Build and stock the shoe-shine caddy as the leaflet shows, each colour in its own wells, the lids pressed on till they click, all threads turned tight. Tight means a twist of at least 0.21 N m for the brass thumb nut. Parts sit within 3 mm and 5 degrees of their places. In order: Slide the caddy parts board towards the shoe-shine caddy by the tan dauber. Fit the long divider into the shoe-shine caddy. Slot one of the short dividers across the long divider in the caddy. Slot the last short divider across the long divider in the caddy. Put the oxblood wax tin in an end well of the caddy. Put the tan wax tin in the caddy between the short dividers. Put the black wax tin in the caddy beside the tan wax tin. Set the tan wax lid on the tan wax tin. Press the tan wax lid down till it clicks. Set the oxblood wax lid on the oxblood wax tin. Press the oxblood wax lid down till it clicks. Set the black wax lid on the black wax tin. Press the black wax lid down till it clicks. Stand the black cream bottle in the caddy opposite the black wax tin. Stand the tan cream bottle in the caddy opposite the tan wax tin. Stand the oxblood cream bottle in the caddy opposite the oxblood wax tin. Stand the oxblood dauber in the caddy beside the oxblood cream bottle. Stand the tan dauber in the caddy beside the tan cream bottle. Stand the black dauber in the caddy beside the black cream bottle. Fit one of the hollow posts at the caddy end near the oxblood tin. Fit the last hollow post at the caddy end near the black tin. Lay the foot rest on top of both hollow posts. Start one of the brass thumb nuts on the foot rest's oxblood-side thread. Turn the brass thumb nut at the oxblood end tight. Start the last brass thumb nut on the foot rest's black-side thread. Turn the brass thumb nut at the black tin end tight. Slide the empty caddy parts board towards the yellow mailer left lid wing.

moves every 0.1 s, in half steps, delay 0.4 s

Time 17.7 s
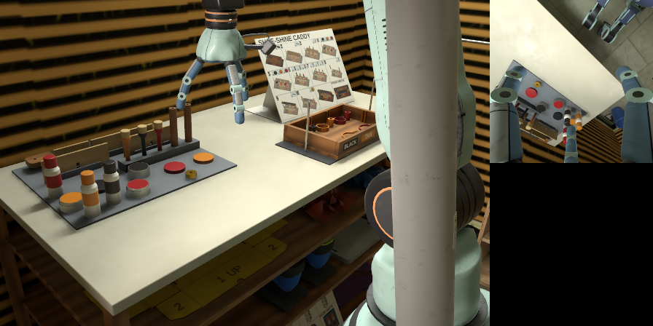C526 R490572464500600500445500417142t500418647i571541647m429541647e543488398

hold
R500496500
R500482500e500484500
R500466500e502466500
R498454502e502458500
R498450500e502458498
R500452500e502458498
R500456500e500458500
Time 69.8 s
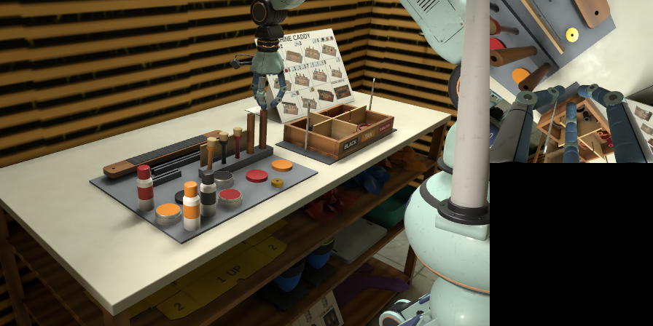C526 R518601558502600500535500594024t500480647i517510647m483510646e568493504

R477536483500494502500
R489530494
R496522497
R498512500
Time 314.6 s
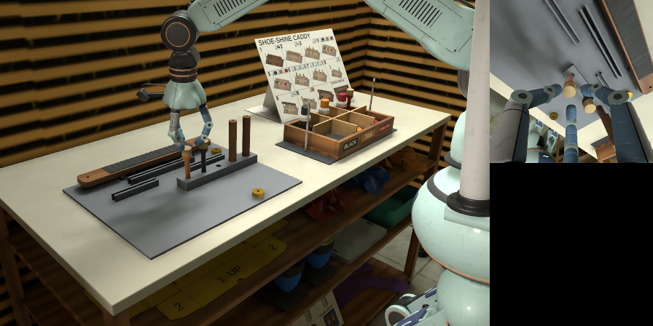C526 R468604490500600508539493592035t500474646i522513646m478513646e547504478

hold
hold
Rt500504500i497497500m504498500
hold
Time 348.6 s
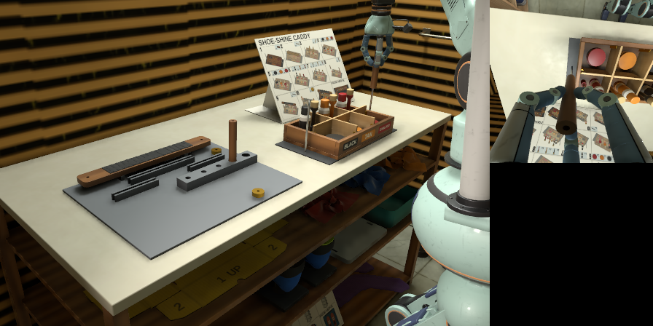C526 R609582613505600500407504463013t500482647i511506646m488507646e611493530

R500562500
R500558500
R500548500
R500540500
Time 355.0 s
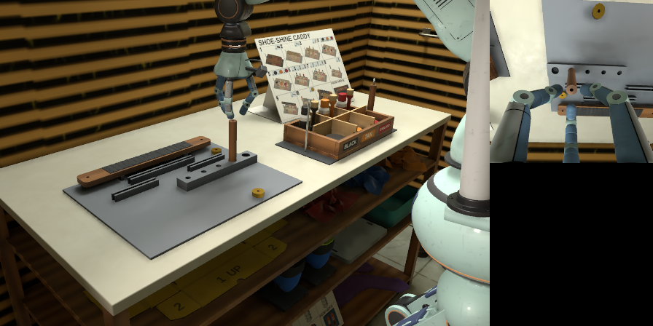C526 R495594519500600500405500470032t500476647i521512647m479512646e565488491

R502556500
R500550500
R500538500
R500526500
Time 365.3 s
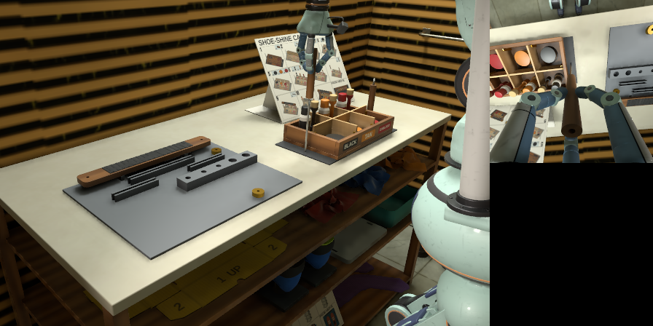C526 R547573550500600499401500484014t500485646i514507646m486507646e597471491

R500508500
R500500500
hold
hold
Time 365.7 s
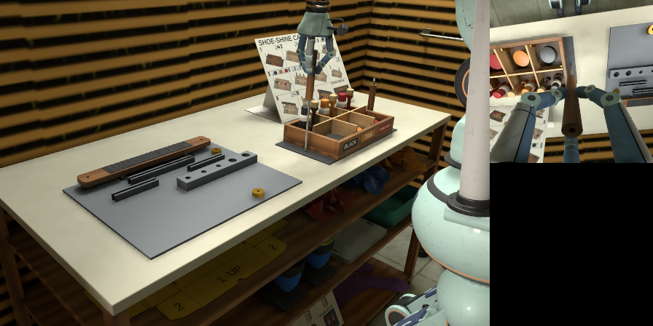C526 R547574550500600499401499484014t500485646i514507646m487507645e597471491

hold
Rt501515492i483490490m515491492
hold
hold
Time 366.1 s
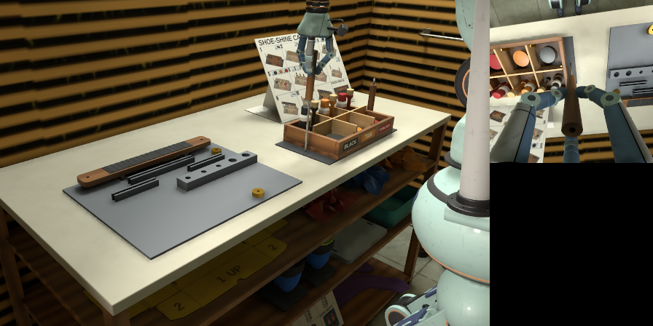C526 R547574550500600499401499484014t500485646i514507646m487507645e597471491

R500496500
R500490500
R500490500
hold
hold
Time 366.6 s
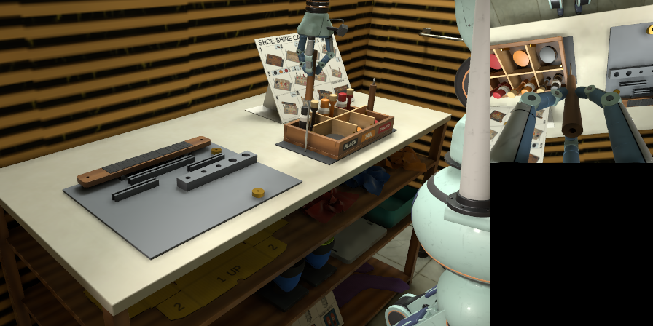C526 R547574550500600499401499484014t500485646i514507646m487507645e597471491

hold
hold
hold
R502500500
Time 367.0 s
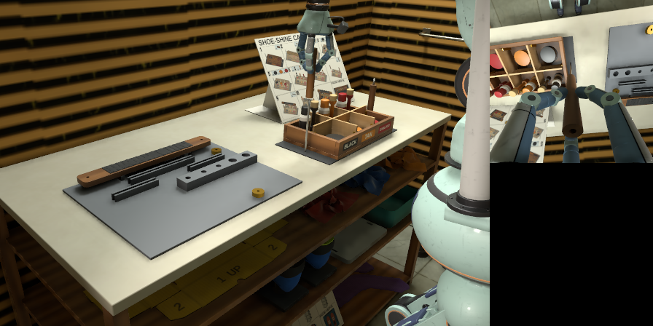C526 R547573550500600499401499484014t500485646i514508646m486507646e597471491

hold
R502502500
R500504500498498500500
R500506500
R500506500500500500500
R500506500
R500506500
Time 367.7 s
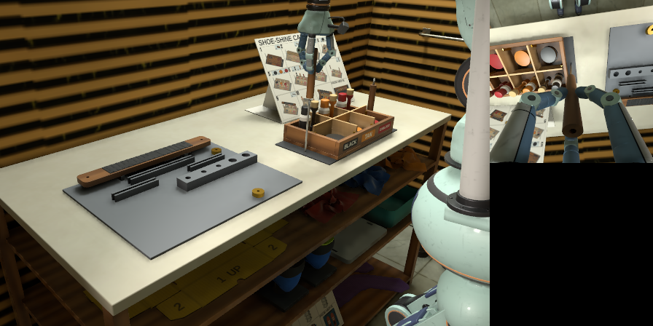C526 R548573550500600499401499484014t500485646i514508646m486507646e598471491

R500506500
R500506500
R500508500
R500510500
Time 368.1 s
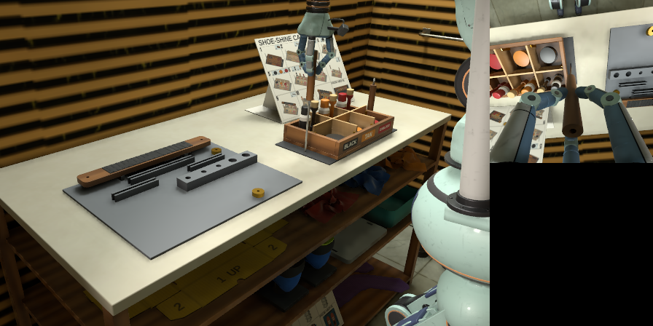C526 R547574550500600499401499484014t500485646i514508646m486507646e597471491

R500512500
R500512500
R500512500
R500510500
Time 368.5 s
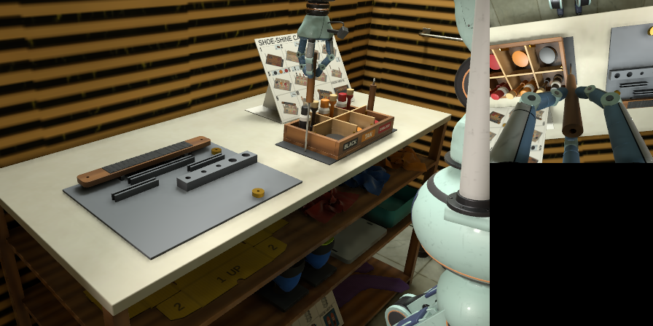C526 R547576550500600499401499484014t500485646i514508646m486507646e597471492

R500506500
hold
hold
R500516500
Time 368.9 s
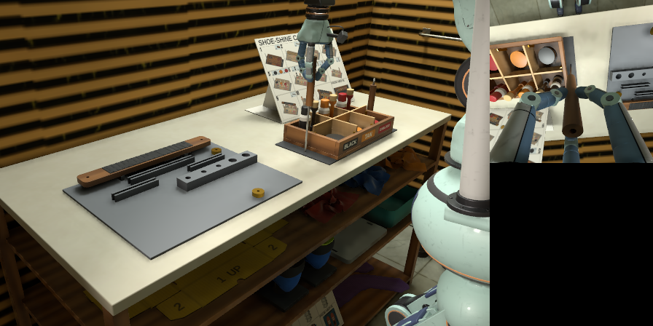C526 R547579550500600499401499484014t500485646i514508646m486507646e596472493

R500532500
R500544500
R500552500
R500560500
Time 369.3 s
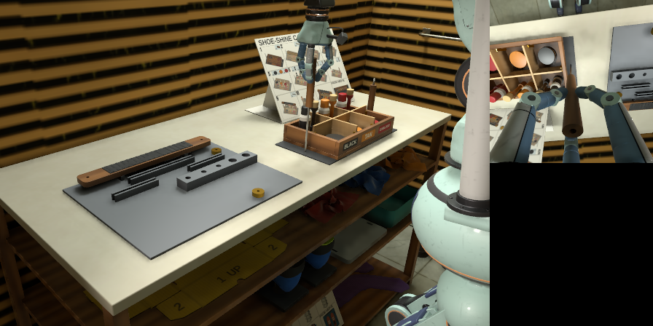C526 R547580550500600499401499484014t500485646i514508646m486507646e596472493

R500562500
R500564500
R500562500
R500556500
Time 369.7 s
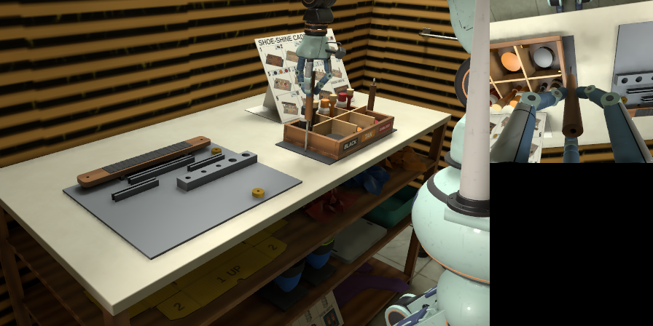C526 R548590550500600499401500484014t500485646i514508646m486507646e593474496

R500548500
R500540500
R500532500
R500524500
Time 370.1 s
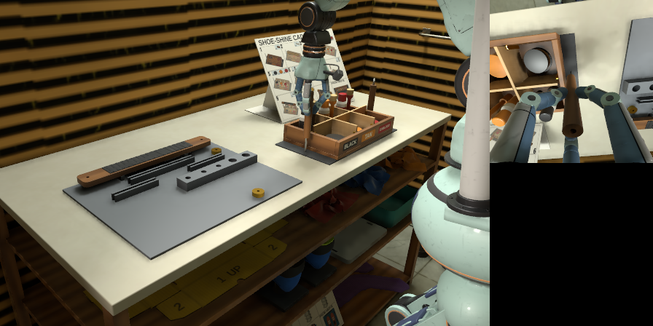C526 R547604550500600498401500484014t500485646i514508646m486507646e588479502

R500516500t501511494i487491492m512494493
Rt500504498i495497498m504498498
Rt500499500i501501500m499500500
Rt500497500i502502500m497501500
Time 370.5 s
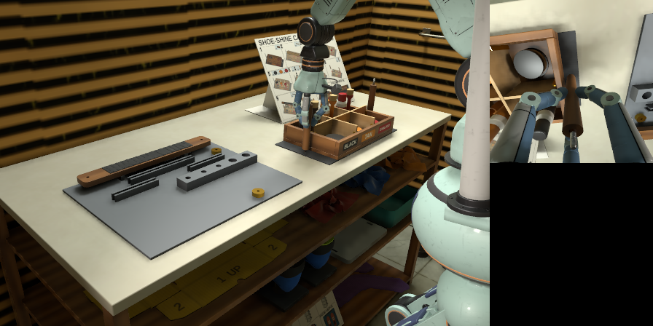C526 R547612550500600499401499483014t500485646i514508646m487507646e584483506

Rt500496500i504502500m496502500
hold
Rt500497500m498501500
Ri501501500m499501500
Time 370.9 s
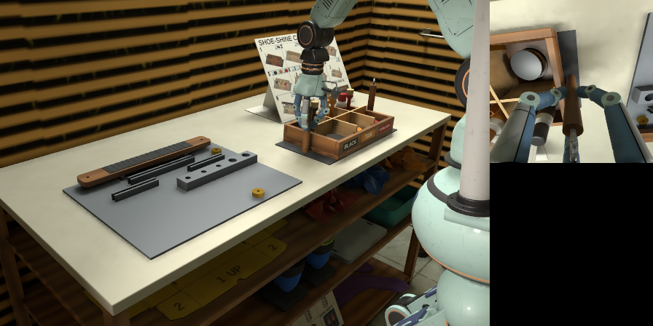C526 R547614550500600499401499483018t500484646i515509647m485508646e583484507

Rt500498500i501501500
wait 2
Rm499501501
hold
R500498500
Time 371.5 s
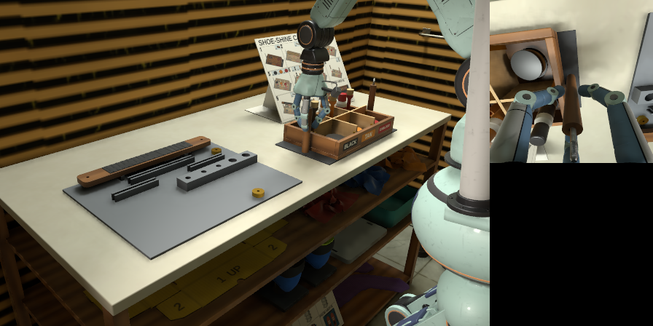C526 R547614550500600499401499483027t500479646i519511646m482510646e583484507

R500486500
R500470500
R500452500
R502440498
R500432500
R500432500
R500440500
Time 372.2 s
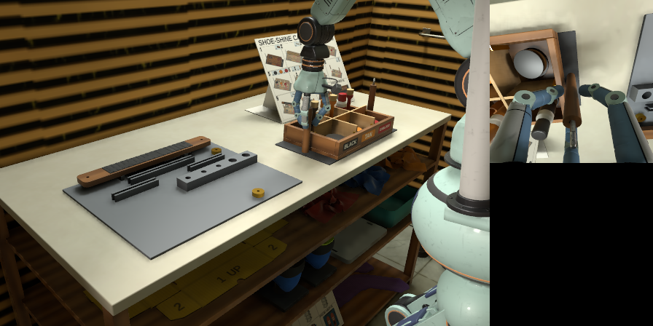C526 R547610550500600499401499483028t500478646i519511647m481511647e585483506

R500450500
R500462500
R500472500
R500486500
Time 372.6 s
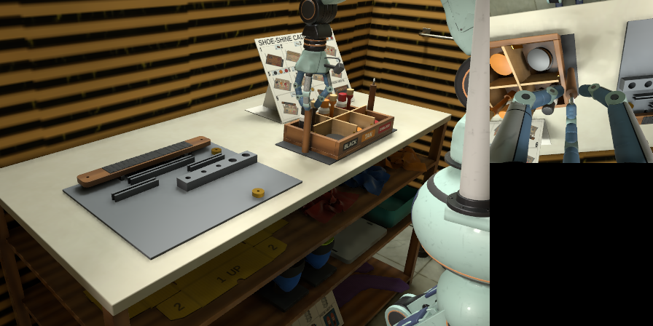C526 R548598550499600499401499483028t500478646i519511647m481511647e590477499

R500496500
hold
hold
hold
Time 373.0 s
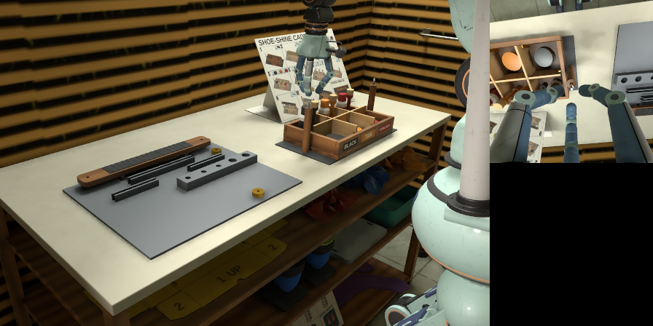C526 R548588550499600499401499483028t500478646i519511647m481511647e593474496

B500502500
B500506500
B500510500
B500514500
B500518500
B499521500
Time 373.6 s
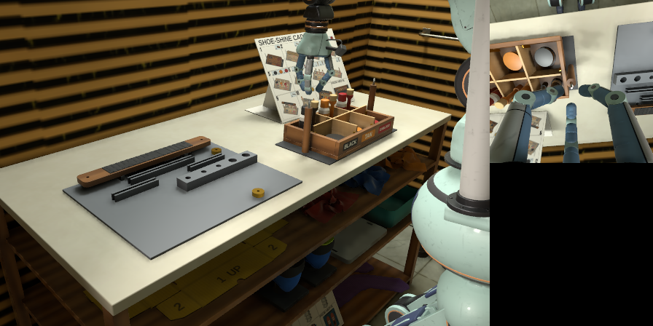C526 R548587550500600499401499484028t500478646i519511647m481511647e593474495

B499525500
B500528500
B500530500
B499532500
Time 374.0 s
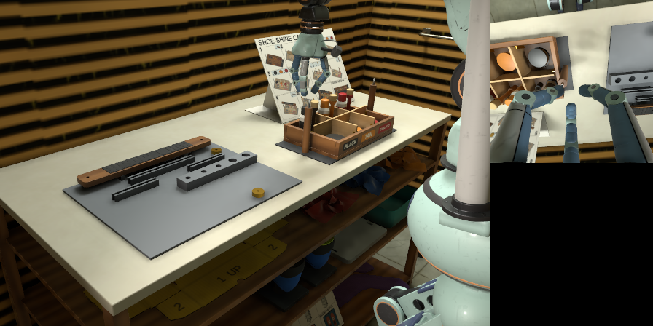C526 R543587546500600499401499484028t500478646i519511647m481511647e589474491

B499534500
B500536500
B500537500
B499538500
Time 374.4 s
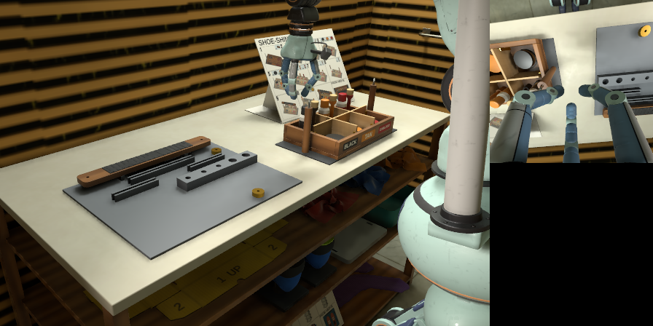C526 R535587537500600499401499484028t500478646i519511647m481511647e581474483

B499537500
B499538500
B500537500
B500536500
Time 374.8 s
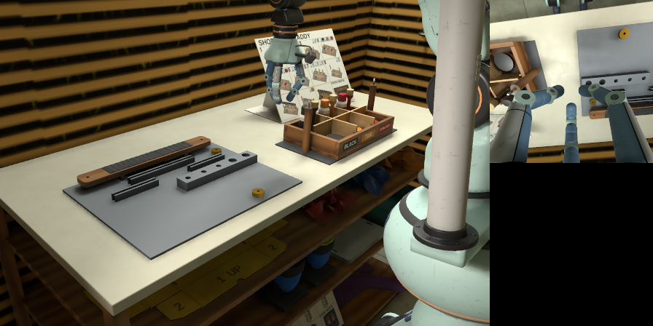C526 R524587526500600499401499484028t500478646i519511647m481511647e570474472

B500533500
B499532500
B499529500
B500526500
